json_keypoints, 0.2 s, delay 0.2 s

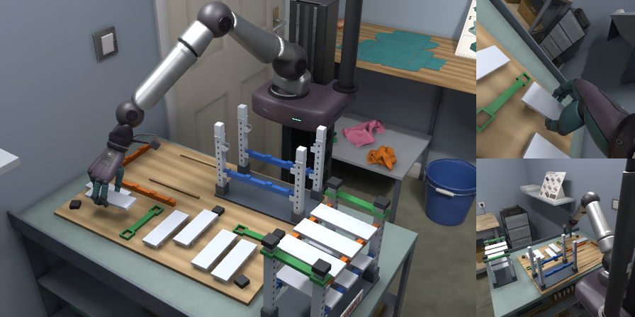R 720 -185 84, 1 -17 -99, 99 13 -1, 43, tips 15 17 124, 24 75 125, 6 76 125, -10 40 59, -21 40 54. Base. Camera 1461 785 969, -68 -49 -55, -57 82 -2
{"arm": {"points": [718.9, -165.3, 202.3, 689.1, -189.4, 84.3, 751.8, -181.1, 83.7], "thumb": [15.0, 17.2, 124.3], "index": [24.0, 75.4, 125.3], "middle": [6.2, 75.5, 125.4], "ring": [-9.6, 40.2, 58.8], "little": [-21.2, 40.3, 53.5]}, "base": [0.0, 0.0, 0.000]}

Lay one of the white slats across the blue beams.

{"arm": {"points": [669.2, -63.6, 259.9, 652.1, -98.4, 143.8, 695.1, -76.3, 141.0], "thumb": [16.2, 30.9, 122.3], "index": [23.4, 68.1, 124.3], "middle": [6.5, 68.1, 123.8], "ring": [-10.5, 41.9, 56.7], "little": [-21.1, 41.0, 52.0]}, "base": [-0.1, 0.1, 0.000]}
